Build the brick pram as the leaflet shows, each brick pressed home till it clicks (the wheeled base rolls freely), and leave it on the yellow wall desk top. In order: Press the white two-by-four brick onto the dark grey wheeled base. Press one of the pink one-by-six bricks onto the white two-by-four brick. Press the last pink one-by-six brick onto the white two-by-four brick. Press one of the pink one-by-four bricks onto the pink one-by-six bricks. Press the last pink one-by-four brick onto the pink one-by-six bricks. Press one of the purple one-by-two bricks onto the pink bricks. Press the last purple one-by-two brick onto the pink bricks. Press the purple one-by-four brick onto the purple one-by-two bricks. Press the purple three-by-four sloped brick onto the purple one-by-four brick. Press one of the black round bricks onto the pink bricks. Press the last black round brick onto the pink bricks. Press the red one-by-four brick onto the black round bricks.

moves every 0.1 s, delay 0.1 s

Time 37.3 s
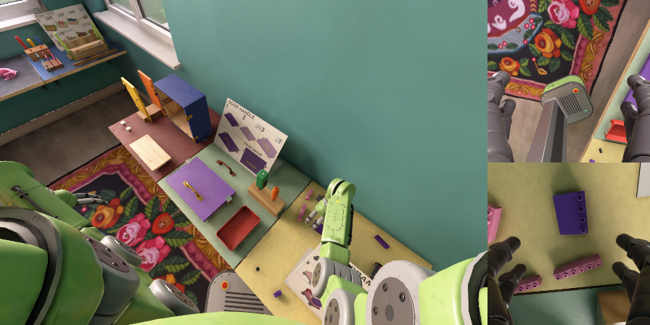C555 R585718328501600499427500432108t518438647i518562647m482562647r482438647e557642257 L368657304500600500551500586126t518574647i518426647m482426647r482574647e430612263

R466505528501479501500
R474507522501482501500
R484508513501487501500
R492507506501491501500
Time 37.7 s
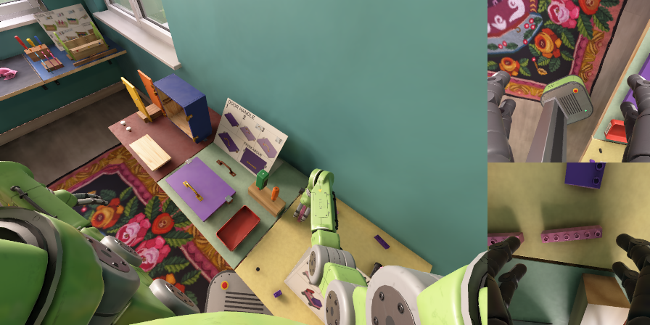C555 R572721339500600499449500414108t518438647i518562647m482562647r482438647e556640265 L368657304500600500551500586126t518574647i518426647m482426647r482574647e431612263

R497504501501495501500
hold
R501500500500500500500
hold
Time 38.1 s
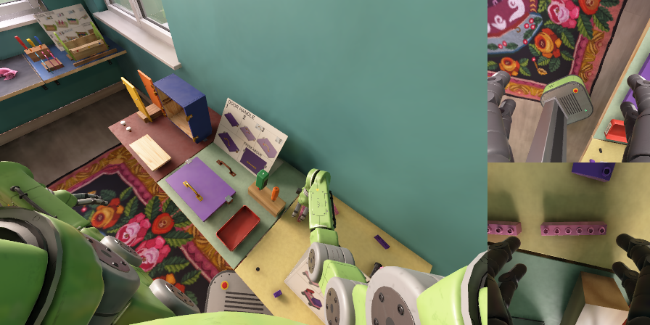C555 R571722340500600500454500411108t518438647i518562647m482562647r482438647e556640267 L368657304500600500551500586126t518574647i518426647m482426647r482574647e431612263

hold
R499506497
R498512495
R498517494
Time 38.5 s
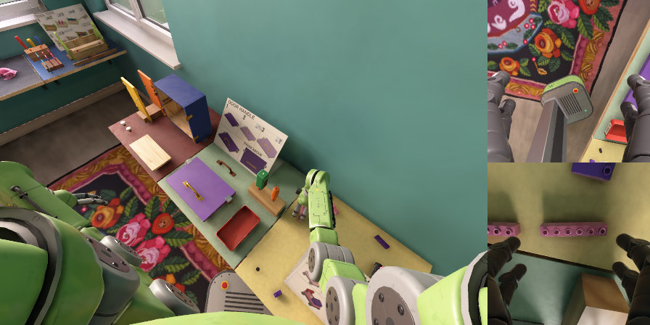C555 R571724339500600499454499411108t518438647i518562647m482562647r482438647e556640267 L368657304500600500551500586126t518574647i518426647m482426647r482574647e431612263

R499518495501501500500
R499517496
R500514498t500502500i500499500m500497500r500502500
R500509499500500500500t500508500i500493500m500492500r500508500
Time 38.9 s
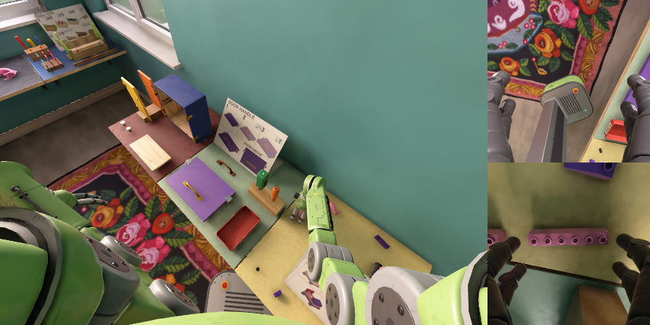C555 R570731338500600500453500412108t518438647i518562647m482562647r482438647e556641267 L368657304500600500551500586126t518574647i518426647m482426647r482574647e431612263

R501505499t500511500i500490500m500488500r500512500
Rt500509499i500490499m500488500r500512500
Rt500506499i500490499m500488500r500512500
Rt500493500i500502500m500488500r500512500
